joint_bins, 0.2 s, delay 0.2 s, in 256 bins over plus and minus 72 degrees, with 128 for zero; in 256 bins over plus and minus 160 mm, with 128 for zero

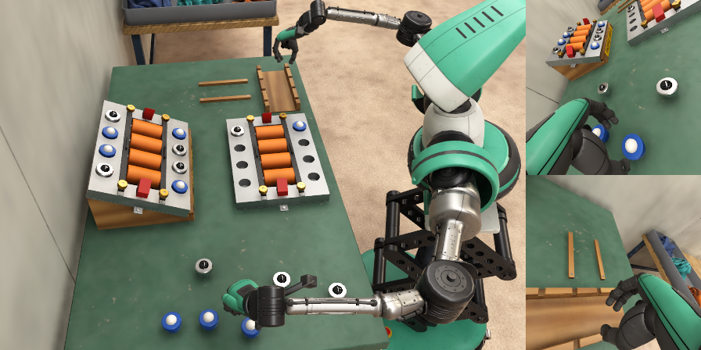R joints 113 76 -91 94 72 -69 36, 583 -441 140, 0 0 -100, 96 -27 0, 27, tips 14 25 124, 24 68 126, 6 67 126, -10 40 65, -21 39 59. L joints 74 89 -59 74 121 -76 -63, 473 541 84, 1 0 -100, -71 71 -1, 55, tips 15 -12 124, 24 -82 126, 6 -82 125, -10 -40 66, -22 -39 59. Torso joints 189. Base. Camera 319 1083 1061, 16 -70 -70, -98 -22 0

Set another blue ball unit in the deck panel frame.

128 128 128 128 128 128 128 72 128 128 128 128 128 128 128 128 128 128 128 128 128 128 128 125 129 126 129 130 132 125 146 128 128 128 128 128 128 128 128 128 128 128 128 128 128 128 128 128 128 128
